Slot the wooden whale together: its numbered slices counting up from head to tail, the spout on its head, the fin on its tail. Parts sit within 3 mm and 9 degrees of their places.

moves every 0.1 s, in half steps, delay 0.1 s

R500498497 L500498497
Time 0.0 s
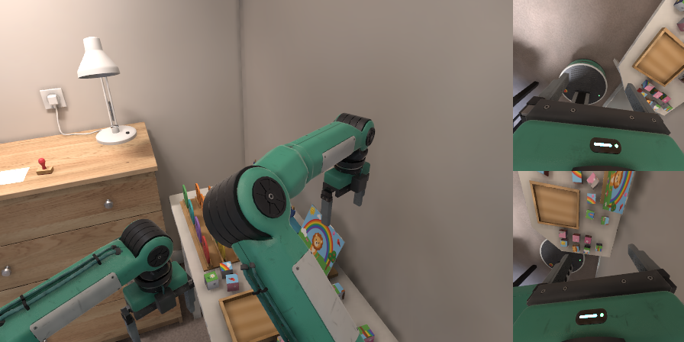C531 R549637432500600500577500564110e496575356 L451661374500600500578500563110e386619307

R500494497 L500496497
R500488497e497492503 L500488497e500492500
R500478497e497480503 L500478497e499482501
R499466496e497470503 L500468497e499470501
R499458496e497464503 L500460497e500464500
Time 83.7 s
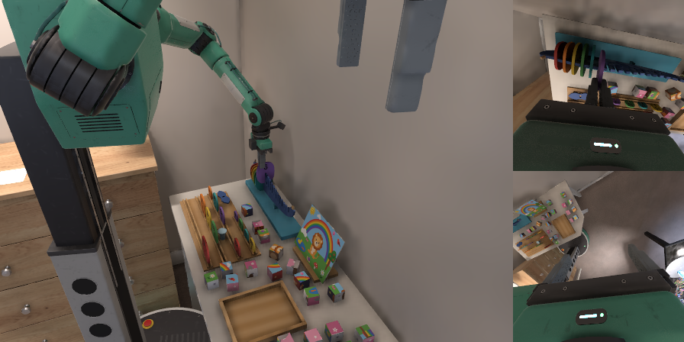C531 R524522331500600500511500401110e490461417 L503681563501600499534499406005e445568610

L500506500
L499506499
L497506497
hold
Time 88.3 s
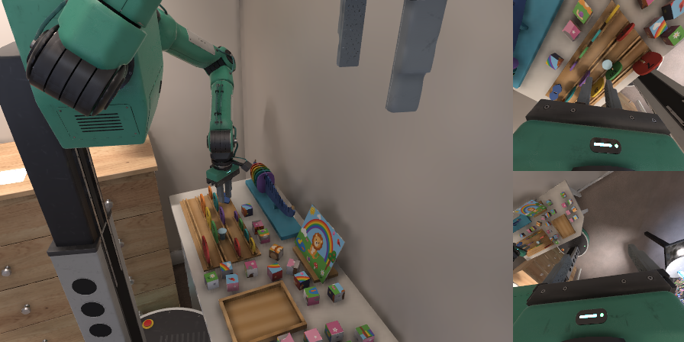C531 R524522330500600500511500401110e490461417 L469679505500600499435499424025e465587591

L454520424500538500500
L455522425500538500500
L458524431500536500500
L464528442500532500500
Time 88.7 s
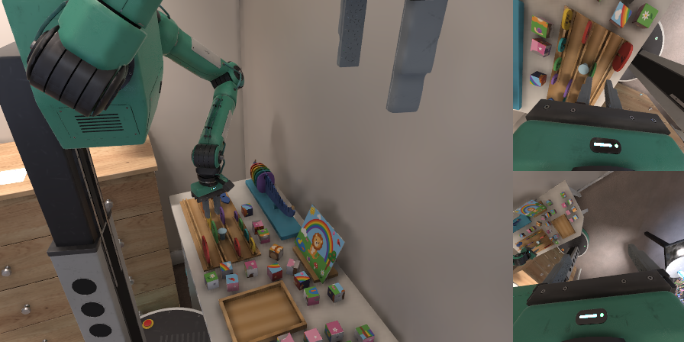C531 R524522330500600500511500401110e490461417 L460684489500600499417499445025e472597576

L471530455500528500500
L483528475500520500500
L491524489499510501500
L497514497
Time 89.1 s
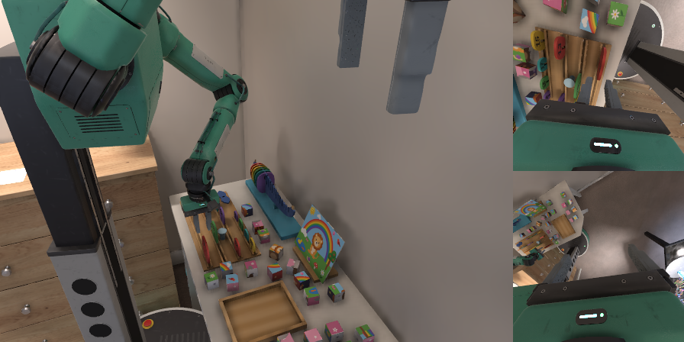C531 R524522330500600500511500401110e490461417 L454690479500600500407500463025e475604565

hold
hold
hold
L497508500e504498496
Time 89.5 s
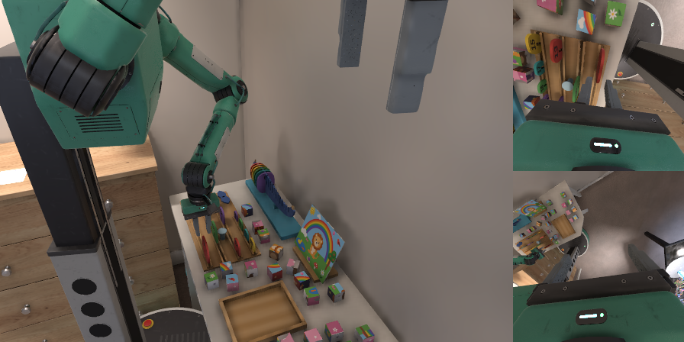C531 R524522330500600500511500401110e490461417 L454692479499600499407499464025e475604564

L496516501
L496526501
L496530501
L497526500500500497500
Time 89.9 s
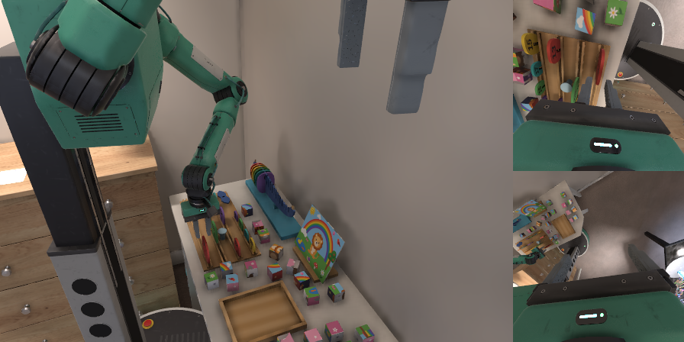C531 R524522330500600500511500401110e490461417 L454695479499600499407499464025e474605563

L497518500
hold
hold
hold
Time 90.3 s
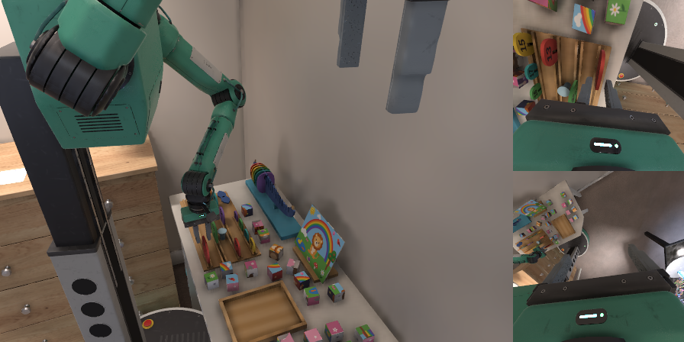C531 R524522330500600500511500401110e490461417 L453699479500600499407500464025e473607562

L500498500500500500475
hold
hold
L497500500
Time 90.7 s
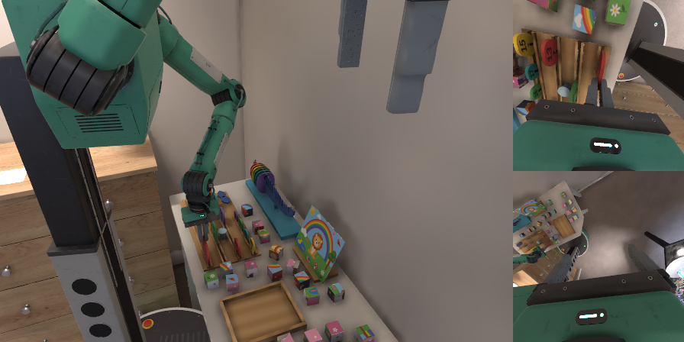C531 R524522330500600500511500401110e490461417 L453699479500600499407500464005e473607562

L497492500
L497480500
L499464501500494500500
L503452506499484501500e506482520
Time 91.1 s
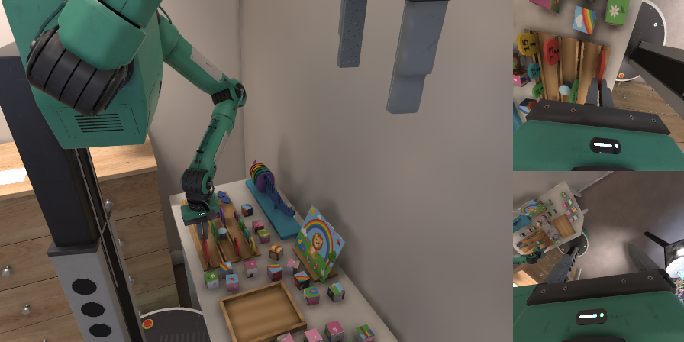C531 R524522330500600500511500401110e490461417 L453696479500600499407500463005e473606563

L509440517500474500500
L519430532500468500500
L527430546500464500500
L533436558500462500500
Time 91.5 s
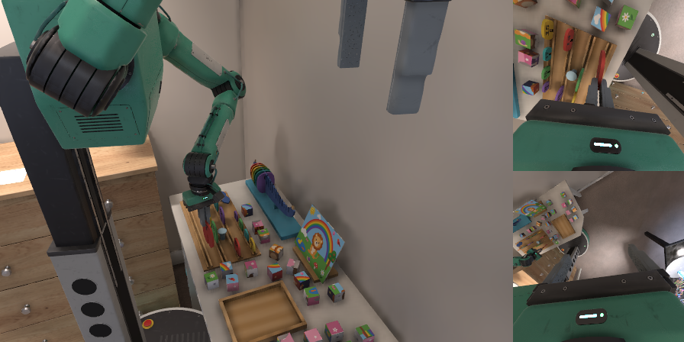C531 R524523330500600500511500401110e490461417 L457683484500600499416499446005e473602570

L537446565500462500500
L542452569500462500500e477444572
L542460572500460500500e472444568
L545464572501460499500e467446565
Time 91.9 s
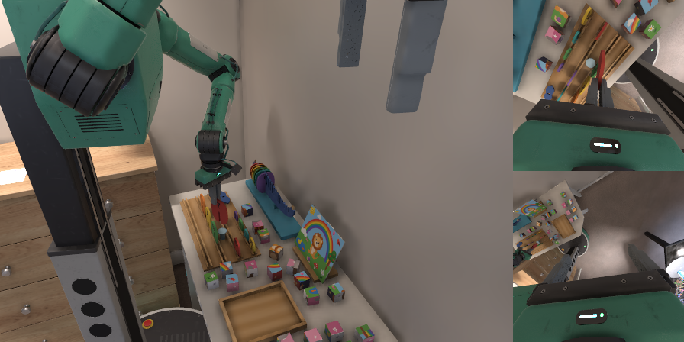C531 R524522330500600500511500401110e490461417 L465672497500600499434499425005e468592585

L545468575501462499500e462446561
L546472576500462500500
L546476576500462500500
L547478577500462500500
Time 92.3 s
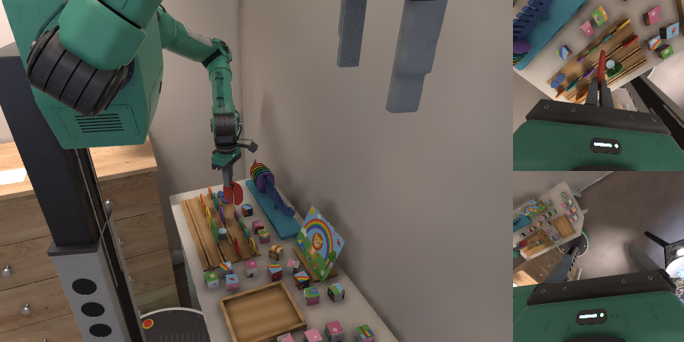C531 R524522330500600500511500401110e490461416 L475666513500600499458499409005e460580598

L547482577500462500500
L547484577501462499500
L547486577501462499500
L547488577501462499500e473462524
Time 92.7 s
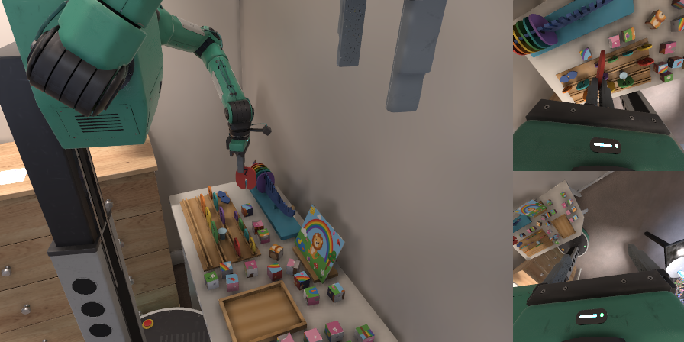C531 R524522330500600500511500401110e490461416 L486663530500600499484499401005e451571607

L546492579500462500500
L547494577500460500500
L546498576500462500500
L543502570501466499500
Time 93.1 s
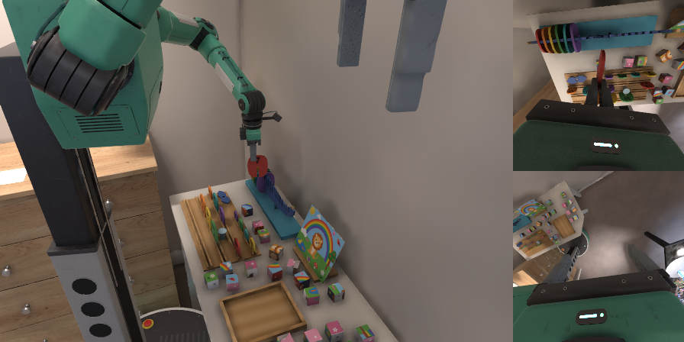C531 R524522331500600500511500401110e490461417 L496661546500600499513499401005e445564612

L534508559501470499500
L527516546501474499500
L517522528500482500500
L507526510
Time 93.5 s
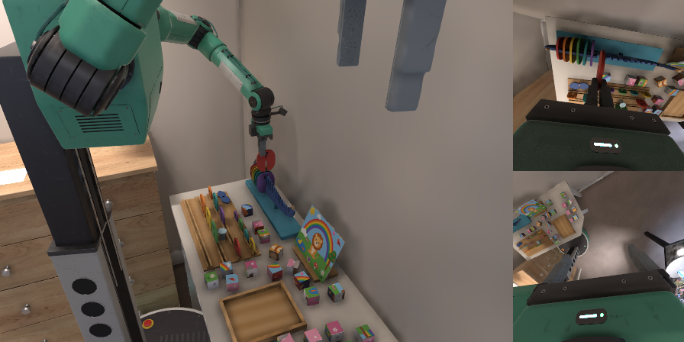C531 R524522331500600500511500401110e490461417 L503664558501600499533499406005e442563613

L501520501
hold
hold
hold
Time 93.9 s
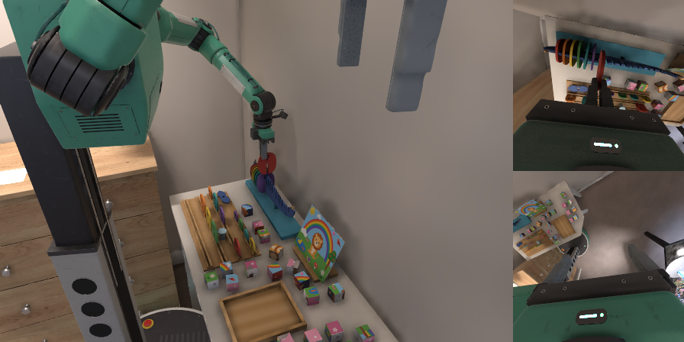C531 R524522331500600500511500401110e490461417 L504668559501600499535499406005e443564612

hold
L497510497
L499524499
L497538497
L499544496e521518487
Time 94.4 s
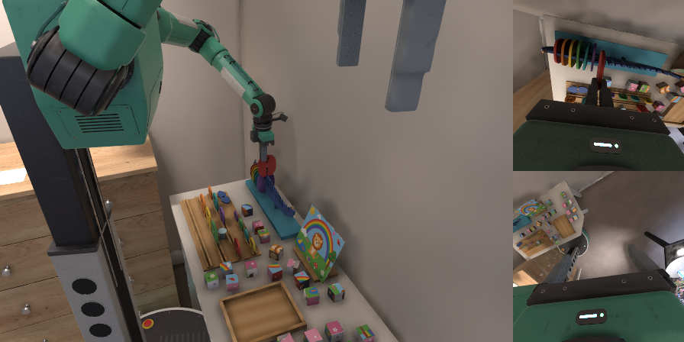C531 R524522331500600500511500401110e490461417 L504671559501600499535499406005e444566612

L497548497
L499544499
L496534499
L496522499
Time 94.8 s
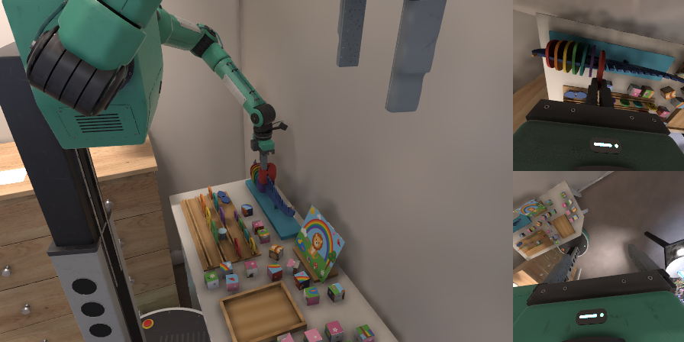C531 R524522330500600500511500401110e490461417 L504680559501600499535499406005e447569609

L497512500
L500506500
L499504499
L500504497
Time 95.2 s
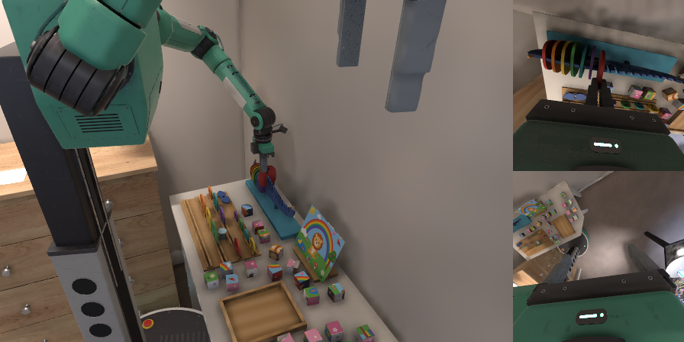C531 R524522330500600500511500401110e490461417 L504682559501600499535499406005e447571609

hold
L497502497
hold
hold
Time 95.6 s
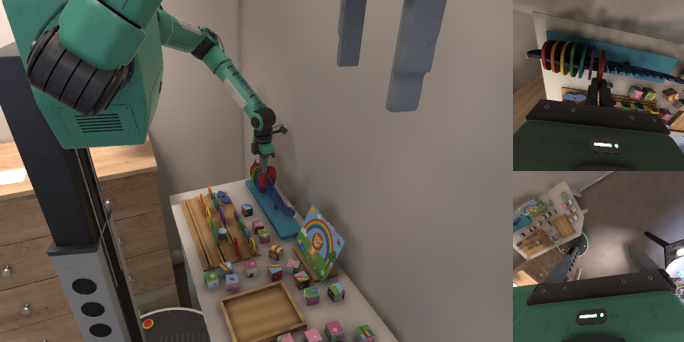C531 R524522331500600500511500401110e490461417 L504683559501600499535499406005e448571608

L499508499
L499518499
L499528499
L499534499
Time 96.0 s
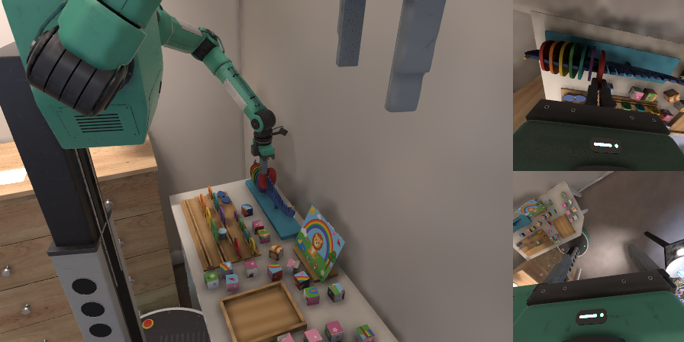C531 R524522330500600500511500401110e490461417 L504685559501600499535499406005e448572608

L499536499
L499534499
L497524500
L497516500
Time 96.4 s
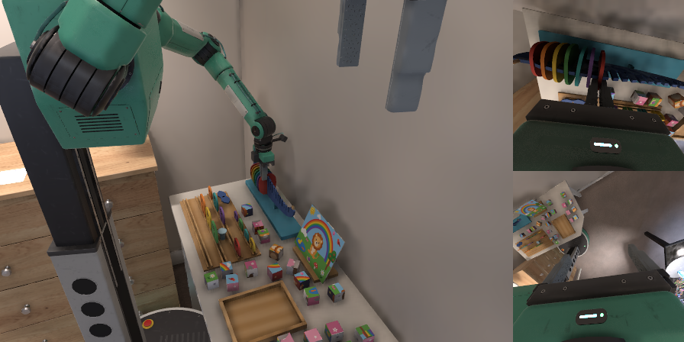C531 R524522330500600500511500401110e490461417 L504692559500600499535499406005e449576606

L499508499
hold
hold
hold
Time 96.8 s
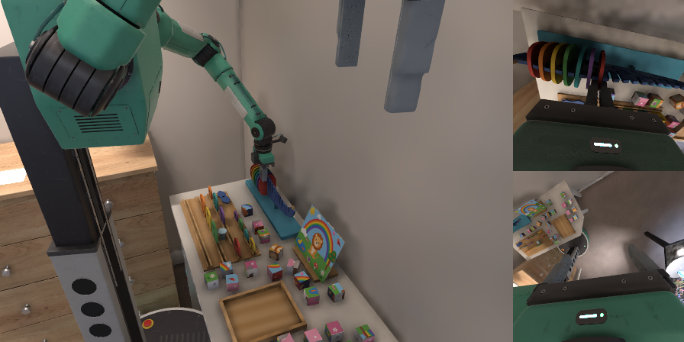C531 R524522330500600500511500401110e490461417 L504693559501600499535499406005e450577605

L499504499
L499502499500500500510
L499500499500500500507
hold
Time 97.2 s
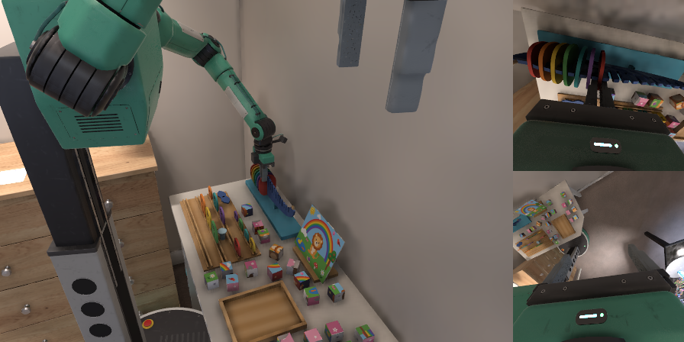C531 R524522330500600500511500401110e490461417 L504693559501600499535499406014e450577605

hold
hold
L497484497
L499470496
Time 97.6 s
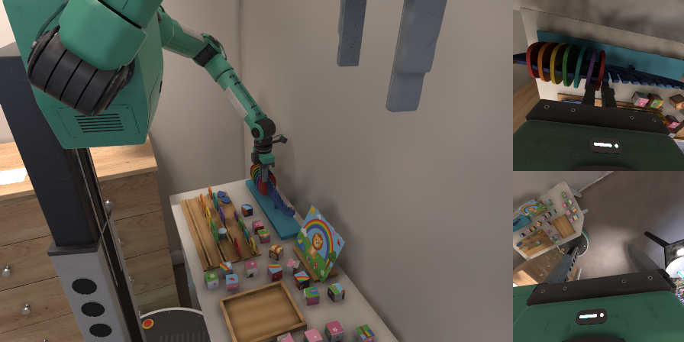C531 R524522331500600500511500401110e490461417 L504693559500600499535499406012e450577605

L499452496500504500500
L493442496500508500500
L479448493500518500500e489466517
L462462488500530500500
